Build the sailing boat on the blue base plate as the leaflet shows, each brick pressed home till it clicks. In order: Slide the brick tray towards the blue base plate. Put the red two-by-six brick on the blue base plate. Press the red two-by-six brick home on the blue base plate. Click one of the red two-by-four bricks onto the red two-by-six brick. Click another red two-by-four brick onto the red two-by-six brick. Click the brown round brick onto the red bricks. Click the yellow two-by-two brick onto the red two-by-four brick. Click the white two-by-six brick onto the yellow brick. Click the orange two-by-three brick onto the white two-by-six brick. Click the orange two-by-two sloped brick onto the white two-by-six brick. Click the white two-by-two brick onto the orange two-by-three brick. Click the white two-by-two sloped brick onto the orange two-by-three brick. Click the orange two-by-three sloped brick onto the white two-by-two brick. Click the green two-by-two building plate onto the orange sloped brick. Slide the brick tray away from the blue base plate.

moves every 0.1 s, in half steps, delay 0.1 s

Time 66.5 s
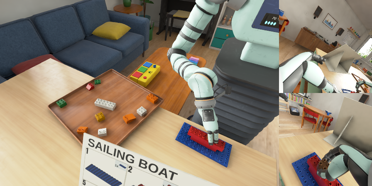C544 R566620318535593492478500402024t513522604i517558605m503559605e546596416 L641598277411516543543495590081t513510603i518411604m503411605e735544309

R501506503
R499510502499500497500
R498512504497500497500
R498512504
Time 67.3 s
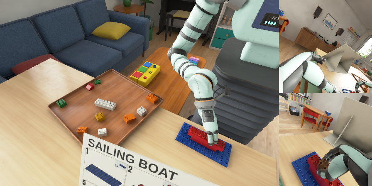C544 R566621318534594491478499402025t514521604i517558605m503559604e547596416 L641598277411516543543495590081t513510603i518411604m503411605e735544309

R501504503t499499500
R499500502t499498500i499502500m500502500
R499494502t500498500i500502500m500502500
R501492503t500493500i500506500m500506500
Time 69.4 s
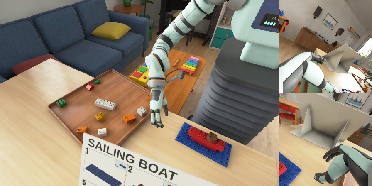C544 R517612331535591479448500415044t512511604i518568605m504567605e531585432 L641598277411516543543495590081t513510603i518411604m503411605e735544309

R405504532498522499500
R403504531498522499500e488488503
R405506530498520499500e488490497
R405506530498520499500e485488495
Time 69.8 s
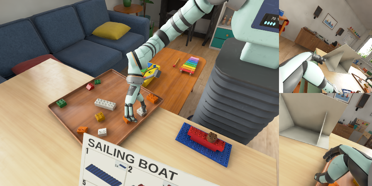C544 R495614338533590472435500424044t512511604i518568605m504567605e528582433 L641598277411516543543495590081t513510603i518411604m503411605e735544309

R405506530500520500500e482488492
R405508530498520499500e482490485
R408510529498520499500
R418514527500520500500
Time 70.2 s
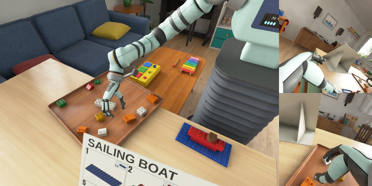C544 R471616344530589466423501436044t512511604i518568605m504567605e523579430 L641598277411516543543495590081t513510603i518411604m503411605e735544309

R429516521500516500500
R447524516499510502500
R464528512
R484518506
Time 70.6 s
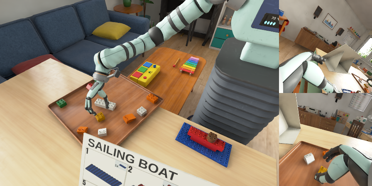C544 R459621348527589463419501442044t512511604i518568605m504567605e520578425 L641598277411516543543495590081t513510603i518411604m503411605e735544309

R497506503
hold
R502496501
hold
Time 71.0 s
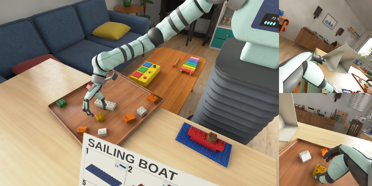C544 R457623348526589463418500442044t512511604i518568605m504567605e520578425 L641598277411516543543495590081t513510603i518411604m503411605e735544309

hold
R502510501
R504524502500502500500
R502528501
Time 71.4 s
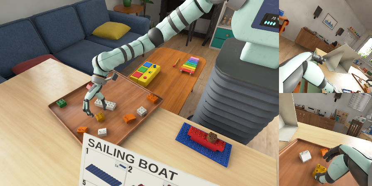C544 R457626348526589463418500443044t512511604i518568605m504567605e521579424 L641598277411516543543495590081t513510603i518411604m503411605e735544309

R502526501t500503500i500497500m500498500
R502520501498500499500t500509500i500491500m500492500
R502514501t500512500i500488500m500489500
R501506503t500511500i500489500m500489500
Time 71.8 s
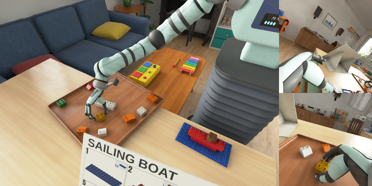C544 R457630348527589462418500443034t512516604i518562605m504563605e522580422 L641598277411516543543495590081t513510603i518411604m503411605e735544309

Rt501505499i500498499m499500500
Rt501516496i499492498m500498499
Rt502526491i499485495m500494497
Rt502527490i499483495m500492497
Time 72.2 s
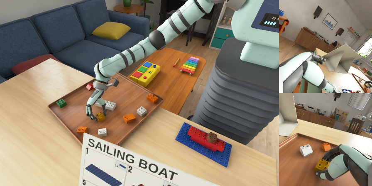C544 R458631348526589462418500443027t513521604i518559605m504560605e522580422 L641598277411516543543495590081t513510603i518411604m503411605e735544309

Rt503527490i499481494m500489497
R500490500
R500482500i499480494
R501470503
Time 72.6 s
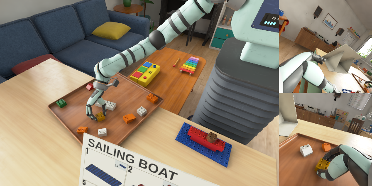C544 R458630348526589462418500443026t513521604i517559605m503559605e522580423 L641598277411516543543495590081t513510603i518411604m503411605e735544309

R501460503
R502458501
R502462501
R499478502
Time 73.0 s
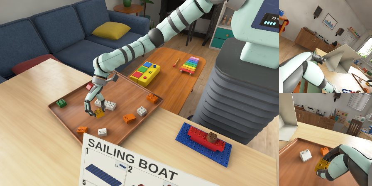C544 R458621348526589463418500443026t513521604i517559605m503559605e520578426 L641598277411516543543495590081t513510603i518411604m503411605e735544309

R500492500
Rt502528490
hold
R506496501
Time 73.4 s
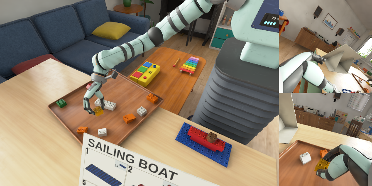C544 R457621348526589462418500443026t513521604i517559605m503559605e520577426 L641598277411516543543495590081t513510603i518411604m503411605e735544309

R530492496500496500500
R559490487500492500500
R581486482499490502500e529522524
R593484478500488500500
